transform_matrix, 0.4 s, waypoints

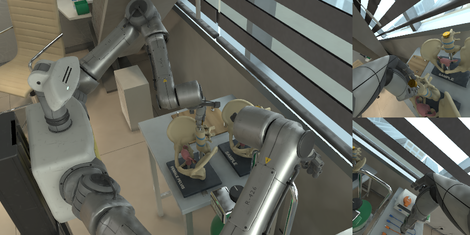R 530 -418 464, 0 0 -100, 100 0 0, 104, tips 9 -10 133, 25 112 135, 7 113 135, -11 113 131. L 520 60 270, 0 0 -100, -50 -86 0, 20, tips 16 -33 134, 26 -68 135, 7 -69 135, -11 -47 60. Base. Camera 120 -849 1117, 25 73 -64, 93 -37 -7
right matrix: 0.000 1.000 -0.002 0.530 1.000 0.000 0.002 -0.418 0.002 -0.002 -1.000 0.464; gripper: 0.104; thumb: 0.009 -0.010 0.133; index: 0.025 0.112 0.135; middle: 0.007 0.113 0.135; ring: -0.011 0.113 0.131
left matrix: 0.864 -0.503 0.002 0.520 -0.503 -0.864 -0.001 0.060 0.002 0.000 -1.000 0.270; gripper: 0.020; thumb: 0.016 -0.033 0.134; index: 0.026 -0.068 0.135; middle: 0.007 -0.069 0.135; ring: -0.011 -0.047 0.060
base: 0.000 0.000 0.000

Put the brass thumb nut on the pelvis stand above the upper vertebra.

left matrix: 0.869 -0.495 -0.001 0.521 -0.495 -0.869 0.008 0.058 -0.005 -0.007 -1.000 0.260; gripper: 0.005; thumb: 0.014 -0.043 0.131; index: 0.025 -0.064 0.134; middle: 0.006 -0.063 0.132; ring: -0.011 -0.046 0.061
